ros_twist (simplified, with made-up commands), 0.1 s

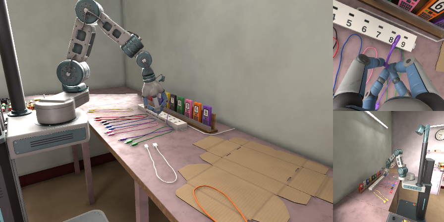R 504 -43 95, 25 -4 -97, -41 -91 -8, 16, tips 0 -25 156, 9 0 149, 0 10 152, -6 0 150. Base. Camera -41 -921 416, 54 79 -30, 83 -56 1

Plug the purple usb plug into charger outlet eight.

twist: {linear: {x: -0.122, y: 0.006, z: 0.000}, angular: {x: -0.14, y: 0.71, z: -0.14}}
gripper: {position: 0.001}
thumb: {thumb_x: 0.000, thumb_y: 0.000, thumb_z: 0.000}
index: {index_x: 0.000, index_y: 0.000, index_z: 0.000}
middle: {middle_x: 0.000, middle_y: 0.000, middle_z: 0.000}
ring: {ring_x: 0.000, ring_y: 0.000, ring_z: 0.000}
cmd_vel: {linear: {x: 0.000, y: 0.000}, angular: {z: 0.00}}
